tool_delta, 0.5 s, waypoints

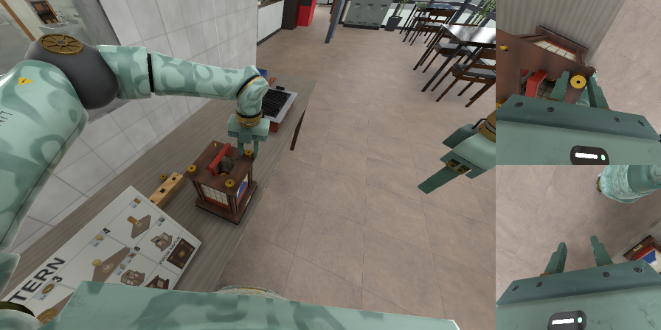R 390 285 193, 1 100 1, -90 1 -43, 46. L 2 387 378, 0 100 -1, 97 0 -23, 36. Base. Camera 1416, 0 77 64, 100 0 0

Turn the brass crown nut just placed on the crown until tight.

R500500500 L500500500501500379499 B500500500
